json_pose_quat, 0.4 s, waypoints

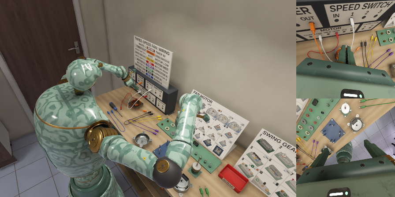R 401 -401 311, 0 1 -100, -47 -88 -1, 110. L 576 232 181, 56 -24 -79, -40 -92 0, 3. Base. Camera -72 -697 932, 51 61 -60, 79 -62 4
{"right": {"position": [0.401, -0.401, 0.311], "rotation": [0.004, -0.970, 0.245, 0.001], "gripper": 0.110}, "left": {"position": [0.576, 0.232, 0.181], "rotation": [0.066, 0.927, -0.192, 0.315], "gripper": 0.003}, "base": [0.000, 0.000, 0.000]}

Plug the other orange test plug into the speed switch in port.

{"right": {"position": [0.401, -0.401, 0.310]}, "left": {"position": [0.558, 0.165, 0.147], "rotation": [0.108, 0.895, -0.320, 0.291], "gripper": 0.007}}
